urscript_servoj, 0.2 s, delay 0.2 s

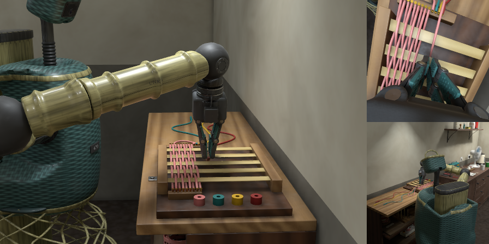R joints 117 57 82 108 -63 -94 -58, 658 -253 66, -6 16 -98, 94 35 0, 7. Torso joints 366. Base. Camera 925 -1334 432, -28 92 -26, 96 29 0
servoj([2.0463, 0.9930, 1.4318, 1.8843, -1.0949, -1.6474, -1.0056])
rq_move(240)
set_torso([0.366])
set_base([0.000, 0.000, 0.0000])

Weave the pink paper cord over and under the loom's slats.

servoj([2.0428, 1.0244, 1.4404, 1.8326, -1.0422, -1.6518, -1.0702])
rq_move(255)
set_base([0.000, 0.000, 0.0004])
